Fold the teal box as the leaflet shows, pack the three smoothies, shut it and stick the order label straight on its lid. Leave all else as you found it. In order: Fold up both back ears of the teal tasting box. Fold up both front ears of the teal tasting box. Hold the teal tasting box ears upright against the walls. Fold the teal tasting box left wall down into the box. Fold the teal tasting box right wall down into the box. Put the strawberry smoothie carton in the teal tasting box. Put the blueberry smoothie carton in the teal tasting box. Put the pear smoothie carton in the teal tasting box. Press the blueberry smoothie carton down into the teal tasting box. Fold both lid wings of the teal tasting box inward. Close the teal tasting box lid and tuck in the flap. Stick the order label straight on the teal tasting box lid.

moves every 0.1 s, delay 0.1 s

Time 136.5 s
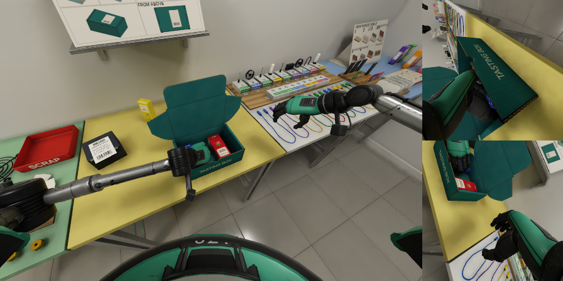C550 R569594351507595531412491547060t515510624i521585626m504584625r487584622l473587609e623548251 L481626332457575550412477459062t515491625i521414625m504414625r487421622l473417610e401578270 E500548

hold
Lt500502499
L499497499
L498493499499500501500l500499500
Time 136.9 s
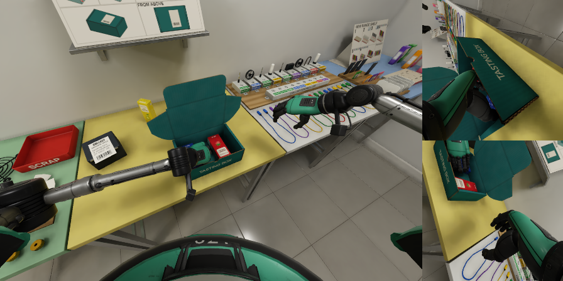C550 R569594351507595531412491547060t515510624i521585626m504584625r487584622l473587609e623548251 L481626332457575550412477459063t515492624i521414625m504414625r487413622l473412609e401578270 E500548

L498481500
L499467500t500504500i500499500m500498500r500499500
L500452500t500506500i500497500m500497500r500497500l500497499
L498442499499499499500t500503500i500499500m500499500r501499500l500498499
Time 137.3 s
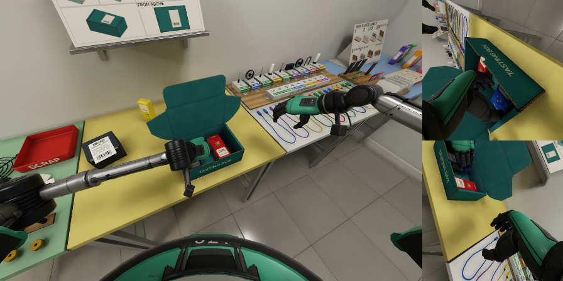C550 R569594351507595531412491547060t515510624i521585626m504584625r487584622l473587609e623548251 L480616331457575549412476459065t515494624i521413625m504413625r487413622l473412609e400576272 E500548

L485436493495489496500t500503500i500497500m500498500r501497500l500497499
L469436485491477491500t500501500m500498500r500498500
L456439480487466487500l500498499
L448443480485460484500i500498500m500498500r500498500e479480493
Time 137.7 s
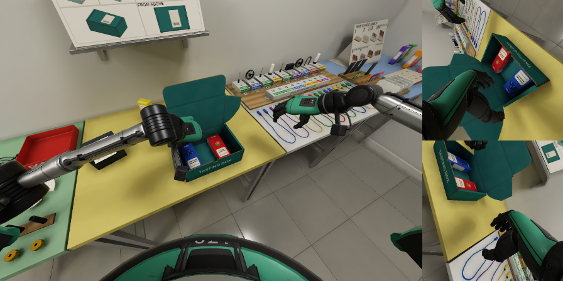C550 R569594351507595531412491547060t515510624i521585626m504584625r487584622l473587609e623548251 L472592327455582535419479445072t515497624i521410625m504410625r488409622l473408608e398570275 E500548

L447450483485458481500e474477487
L448458487488458479500t500501500m500498500l499496499e467471477
L453473492491458477500i500499500r500499500e465474466
L456488497494457476500t500501500i500499500r500499500e466477455
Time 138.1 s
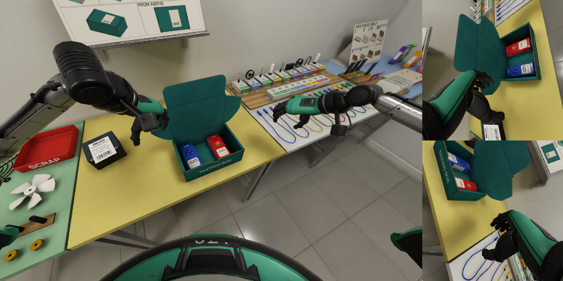C550 R569594351507595531412491547060t515510624i521585626m504584625r487584622l473587609e623548251 L453574319472596497455484412074t515498624i521409625m504408625r488408622l473409609e387561269 E500548

L460500502497458475500t500501500i500498500m500499500r500499500l499497499
L462505505500459476500t500501500m500499500r500499500
L471507507502467481500t500502500m500498500r500498500l500498499
L480507508503476486500i500499500
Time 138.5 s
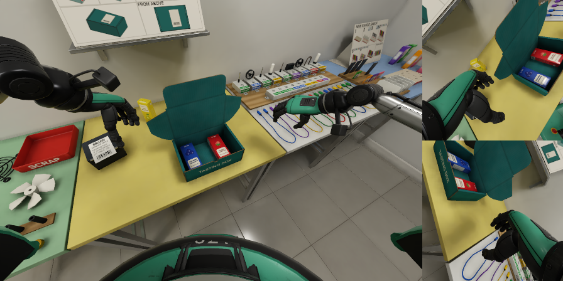C550 R569594351507595531412491547060t515510624i521585626m504584625r487584622l473587609e623548251 L440573319507599488499488401076t515499624i521407625m504408625r488407622l472406607e374549248 E500548

L486507509504482490500r500499500
L487508510504483491500
L486509511505482490500t500501500i500499500m500499500r500499500l499497499
L479513518509474486500
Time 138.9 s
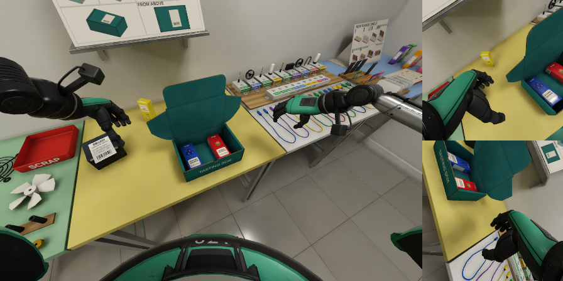C550 R569594351507595531412491547060t515510624i521585626m504584625r487584622l473587609e623548251 L434577324527596498528490405079t515501624i521406626m504406625r488405622l473407608e370525237 E500548

L472519528513466483500i500499500m500499500r500499500l499496499
L469525542516463482500r500499500
L470529555518464484500t500501500i500499500m500498500r500499500l500498499
L473530564518467487500i500499500r500499500
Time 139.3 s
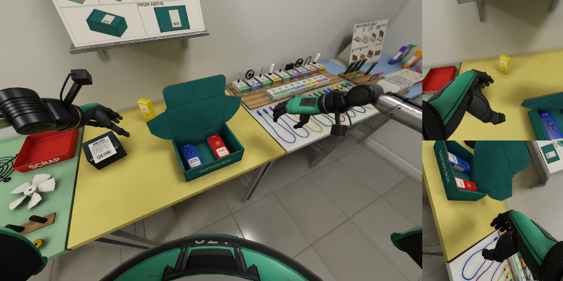C550 R569594351507595531412491547060t515510624i521585626m504584625r487584622l473587609e623548252 L424584338542586530565495424081t515501624i521405626m504405625r488404622l473405607e371522235 E500548

L476530568518470489500t500501500i500499500r500499500e519600530
L479529568516473492500i500499500e532590535
L483526564515476495500e539573537
L489519549511482498500
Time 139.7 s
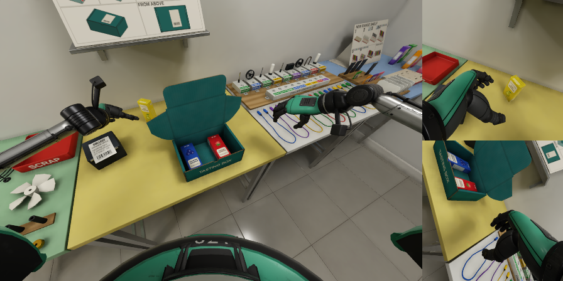C550 R569594351507595531412491547060t515510624i521585626m504584625r487584622l473587609e623548251 L413595365535569563589498454084t515503624i521404626m504403625r488403622l473405607e376558246 E500548

L494513533507488500500
L498506516
L500502505
L500499500501499500500
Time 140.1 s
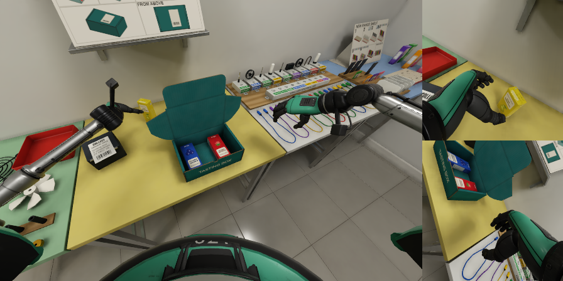C550 R569594351507595531412491547060t515510624i521585626m504584625r487584622l473587609e623548251 L410600377526563573594500466084t515503624i521403626m504403625r488403622l473404607e387572255 E500548

hold
hold
hold
hold
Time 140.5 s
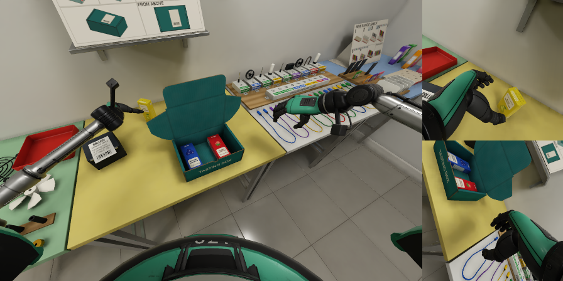C550 R569594351507595531412491547060t515510624i521585626m504584625r487584622l473587609e623548251 L410600377526563573594500467084t515503624i521403626m504403625r488403622l473404607e387573256 E500548

hold
hold
hold
hold
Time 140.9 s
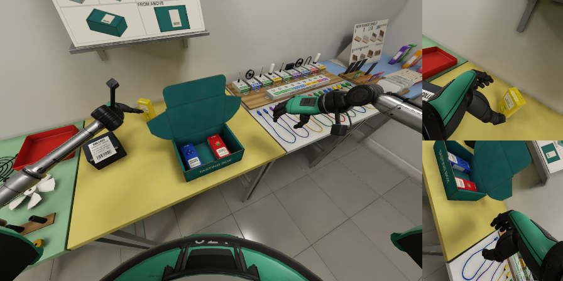C550 R569594351507595531412491547060t515510624i521585626m504584625r487584622l473587609e623548251 L410600377526563573594500467084t515503624i521403626m504403625r488403622l473404607e387573256 E500548

hold
hold
hold
hold
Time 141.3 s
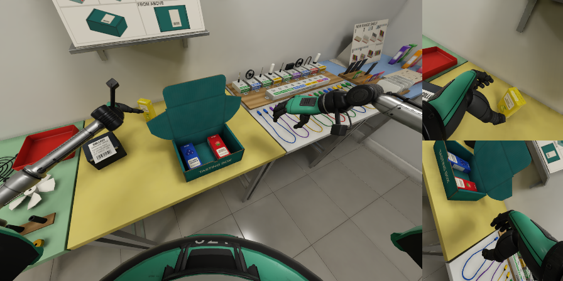C550 R569594351507595531412491547060t515510624i521585626m504584625r487584622l473587609e623548251 L410600377526563573594500467084t515503624i521403626m504403625r488403622l473404607e387573256 E500548

hold
hold
L500501503500502500500
L501504507500504500500
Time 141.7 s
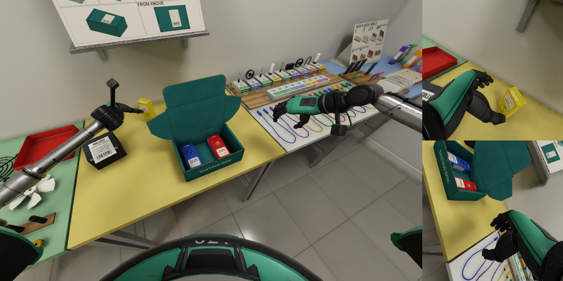C550 R569594351507595531412491547060t515510624i521585626m504584625r487584622l473587609e623548251 L410600377526563573594500467084t515503624i521403626m504403625r488403622l473404607e387573256 E500548

L503510513500505500500
L505516518500505500500
L507522520500504500500
L508525520i500501500m500501500
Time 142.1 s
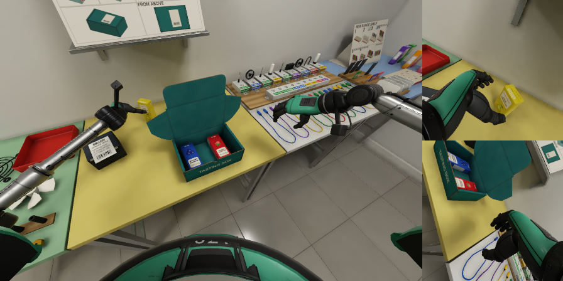C550 R569594351507595531412491547060t515510624i521585626m504584625r487584622l473587609e623548251 L412605383531563571592500460084t515503624i521403626m504403625r488403622l473404607e390574258 E500548

L508524518
L507519516t500497500i500502500m500503500r500502500l499501500
L506513513t500495501m500501500r500503500e513503512
L505509511t500490501i500504500m500502500r500504500l500501501
